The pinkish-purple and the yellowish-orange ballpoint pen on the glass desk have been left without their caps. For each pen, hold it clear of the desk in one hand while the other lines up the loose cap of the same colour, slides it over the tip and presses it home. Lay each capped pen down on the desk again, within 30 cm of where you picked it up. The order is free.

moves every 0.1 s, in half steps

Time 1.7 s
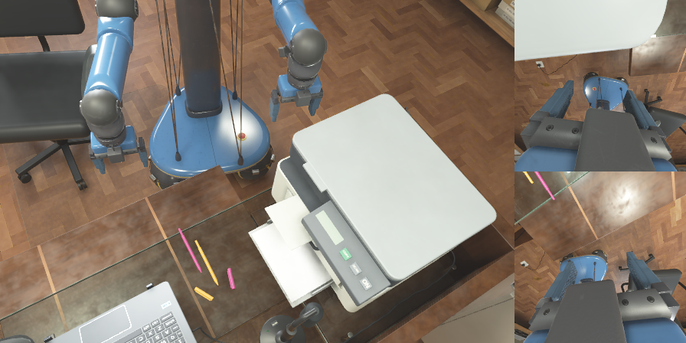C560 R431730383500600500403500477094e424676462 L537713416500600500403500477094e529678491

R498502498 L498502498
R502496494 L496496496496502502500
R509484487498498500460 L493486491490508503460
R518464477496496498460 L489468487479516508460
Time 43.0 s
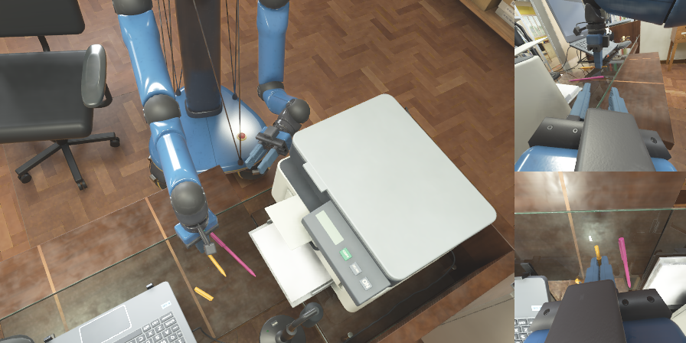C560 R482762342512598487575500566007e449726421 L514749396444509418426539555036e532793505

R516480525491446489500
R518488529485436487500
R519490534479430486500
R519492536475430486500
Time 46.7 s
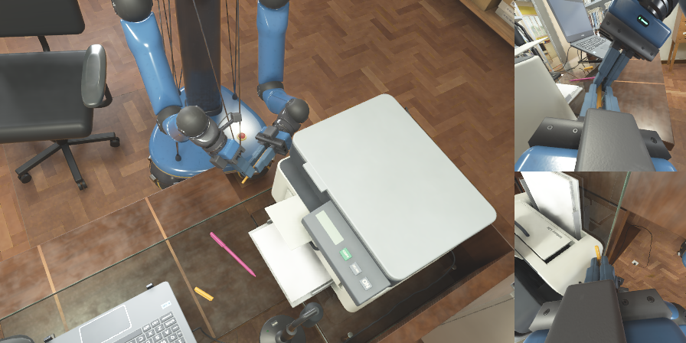C560 R512750392566572480441566547007e449770448 L514749396445509417425539554009e531793505

hold
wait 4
R500502496500500500523
hold
L498504500500502498500
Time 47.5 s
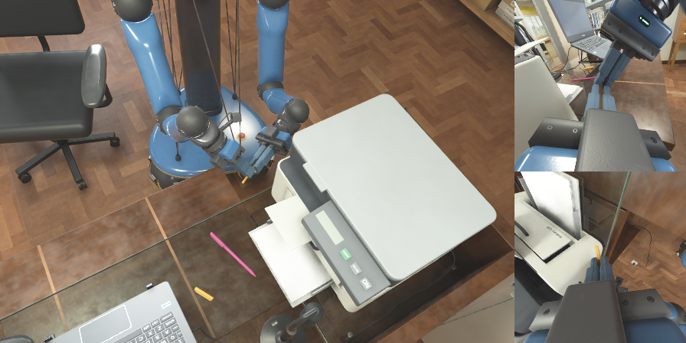C560 R512750392566572480441566546007e449770448 L514749395445508417425539554007e531793505

hold
hold
hold
hold
hold
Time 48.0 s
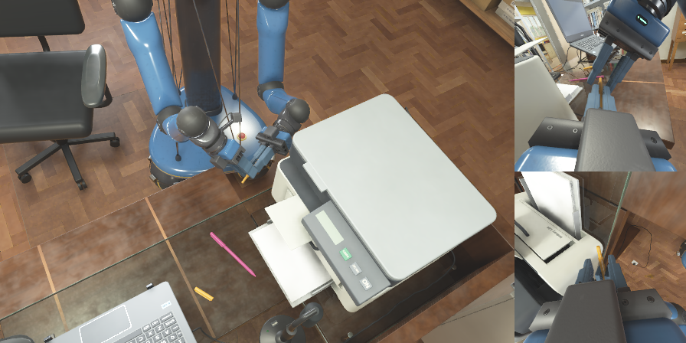C560 R512750391566572480441566546030e449770448 L514749396444509418426539554007e532793505

R493504491
R485504481
R475506462500502498500
R462510443
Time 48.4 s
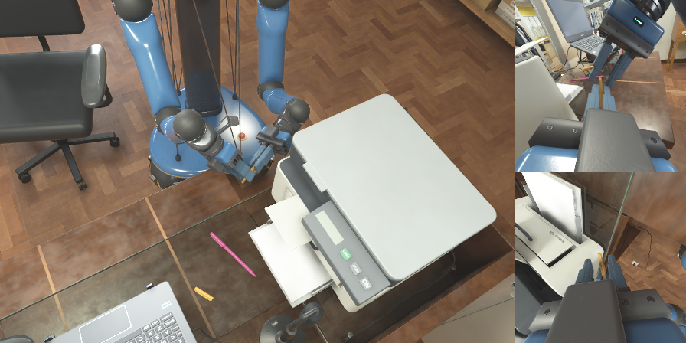C560 R509750387566572480442567547030e447769446 L514749396444509418426539554007e532793505

R456512424506510498500
R455512410514522495500
R458512396523538492500
R461514387533556489500
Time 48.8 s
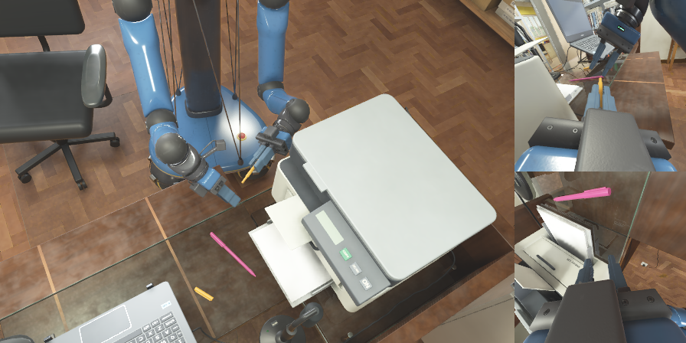C560 R500752368565572477453563562030e442763439 L514749396444509418426539554007e531793505

R461516381537566485500
R463516377538568481500
R464516375538570479500
R463516377536572477500
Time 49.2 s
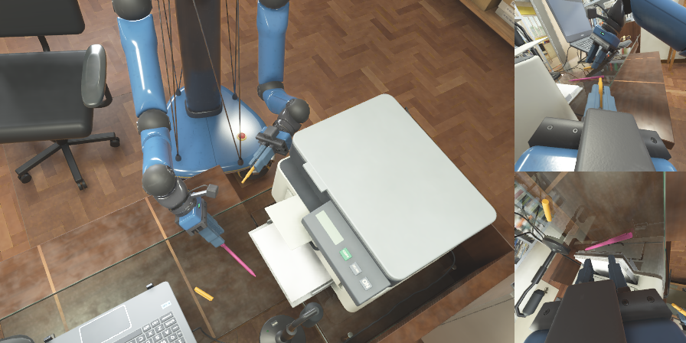C560 R492755342560572466500542591030e439752429 L514749396444509418426539554007e532793505

R465516385532566476500
R470514399528558476500
R473512410524552478500
R480508426517540483500
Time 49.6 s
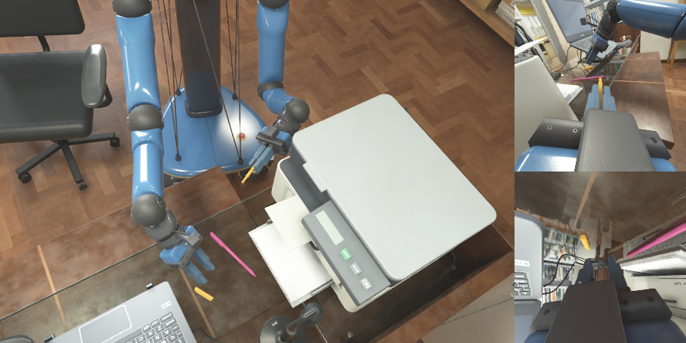C560 R485758319556571456546517587030e437735421 L514749396444509418426539554007e532793505

R484506447513528489500
R492506471506516494500
hold
R500504494500502500500
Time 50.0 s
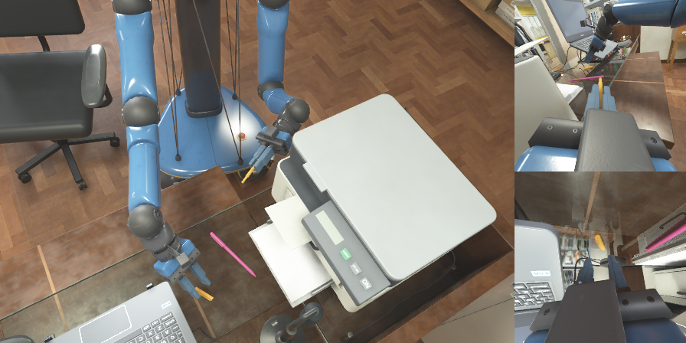C560 R483759313553571453558510581030e436724418 L514749396444509418426539554007e532793505

hold
hold
hold
R500510496
R502520496
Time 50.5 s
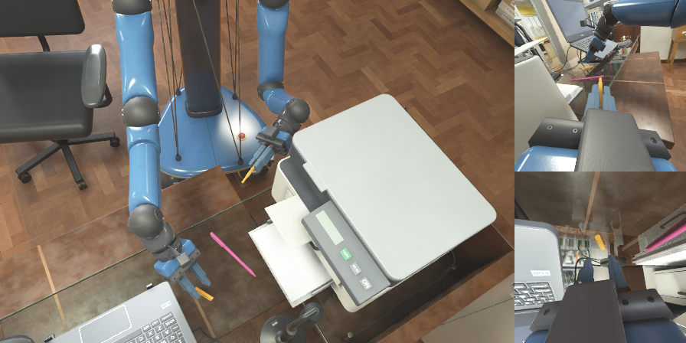C560 R483759313553571453559510580030e437725418 L514749396444509418426539554007e532793505

R504530494
R504534494500502498500
R502530494
R500526494
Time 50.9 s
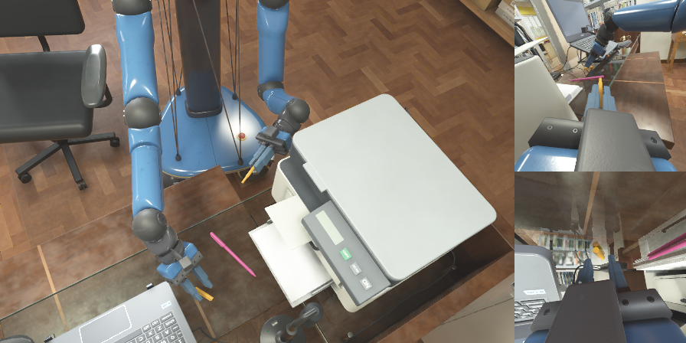C560 R484766313553570453559509580030e437726418 L514749396444509418426539554007e532793505

R500516494
R500512496500500500470
hold
hold
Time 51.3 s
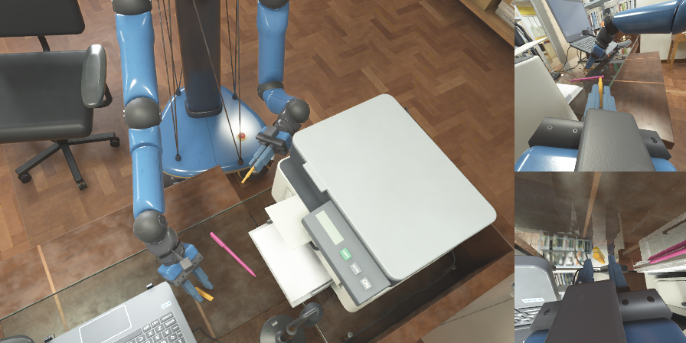C560 R484767313553570452559509580029e437726418 L514749396444509418426539554007e531793505

hold
hold
hold
hold
R498494494
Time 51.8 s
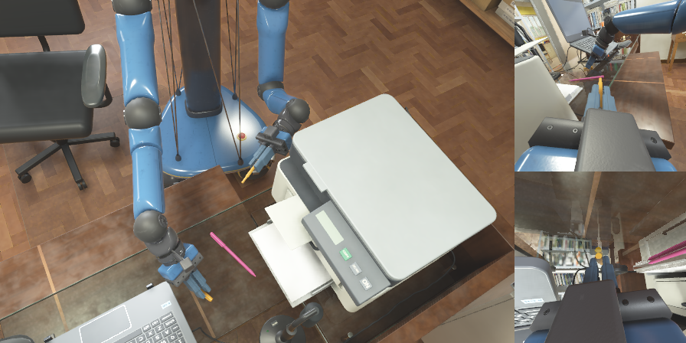C560 R484767313553570452559509580011e437726418 L514749396444509418426539554007e532793505

R500480496500498500500
R504466506498488502500
R506460523496476504500
R510468549490458503500
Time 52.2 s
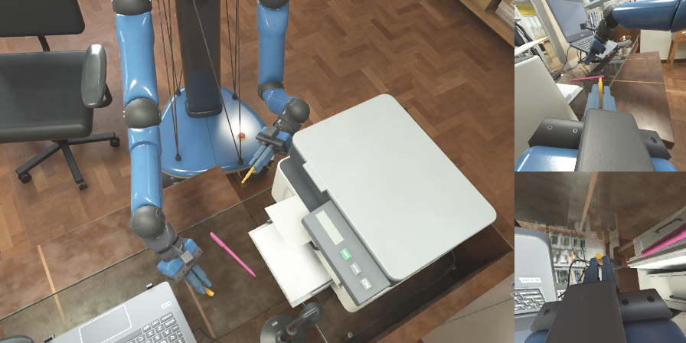C560 R485760316556570456552512585011e437728419 L514749396444509418426539554007e531793505

R514480571486440503500
R520488582482430501500
R521490588478424496500
R521492592475424492500
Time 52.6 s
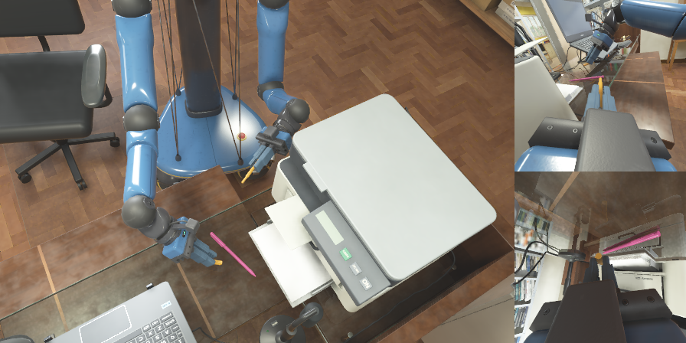C560 R489756334572566479505526596011e434738422 L514749396444509418426539554007e532793505

R521490594473426488500
R521490594471428484500
R521490592470428478500
R519490592468432473500
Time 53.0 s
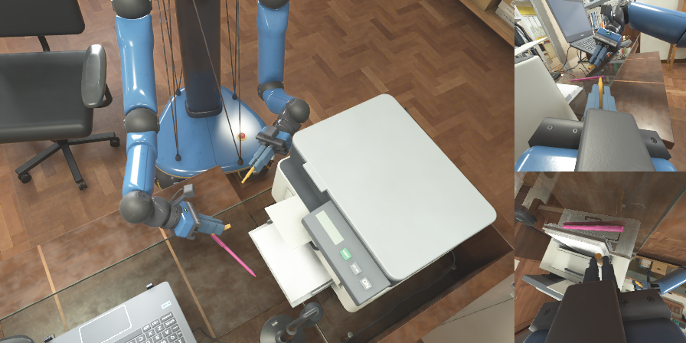C560 R494753355583555507460549578011e433745425 L514749396444509418426539554007e532793505

R519490590468436469500
R518494576474448472500
R515494559482464479500
R513496537489480487500
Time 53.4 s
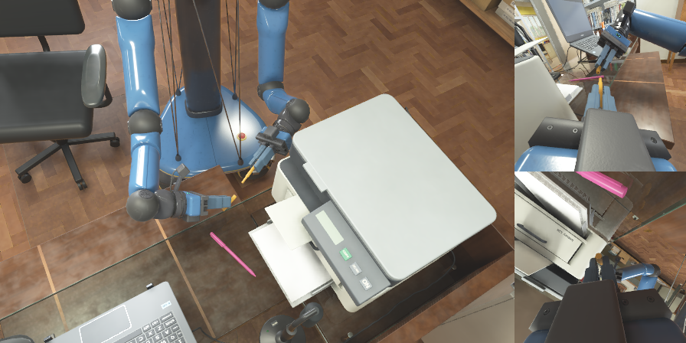C560 R497750372585543530448571547011e434751428 L514749396444509418426539554007e531793505

R509500519496490496500
hold
hold
hold
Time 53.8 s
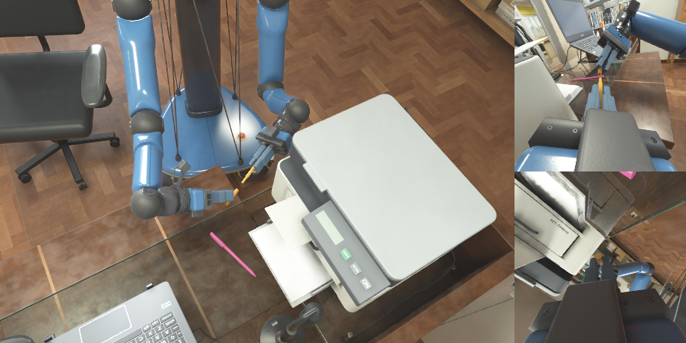C560 R499750375585542533447573543011e434752429 L514749396444509418426539554007e531793505

hold
hold
R508502505479490490500
R513498513457478483500
R515496513449474480500
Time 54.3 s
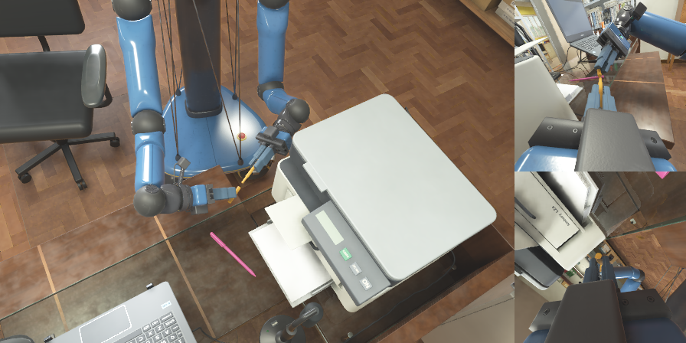C560 R501749377585541533451585521011e435753430 L514749396444509418426539554007e532793505

R513494511447474480500
R509494509451476480500
R508494507457480483500
R506498504475488490500
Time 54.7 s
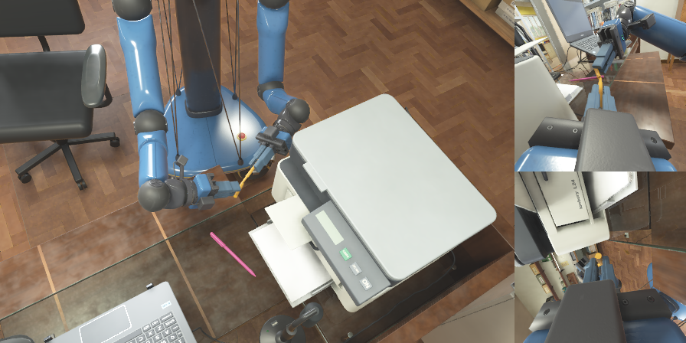C560 R503748379585541533463591482011e437755431 L514749396444509418426539554007e532793505

R504502504
R500506502
R498508502
R496510502506502502500
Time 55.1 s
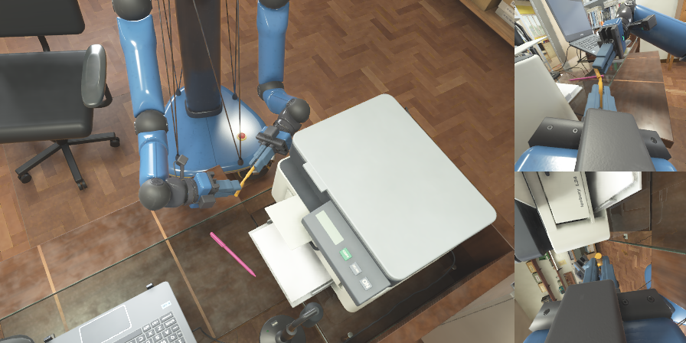C560 R503748380585541532463591481011e437756431 L514750396444510418426539555007e532793505

R496512502514504505500
R498512502523510508500
R496510502531514512500
R498508500539518515500
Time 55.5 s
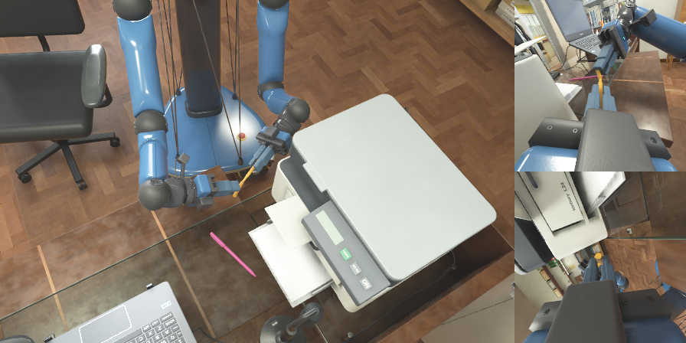C560 R503749380585541533456590502011e436757432 L514750396444510418426539555007e532793505

R498510500543520517500
R498508502545520518500
R500506502545520518500
R500504500533516515500
